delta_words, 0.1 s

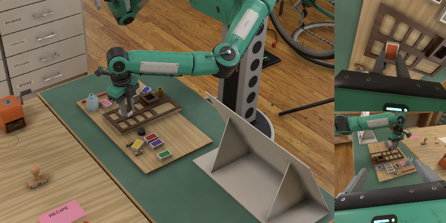R -208 900 1881, 24 31 -92, -93 -19 -31, 110. L -137 1101 1475, 11 99 2, 63 -8 77, 25. Camera 1975, 0 60 80, 100 0 0

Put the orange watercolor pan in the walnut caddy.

R left 1 L left 16 down 5 away 31 tipaway 1 cw 12 tipright 1 close 9
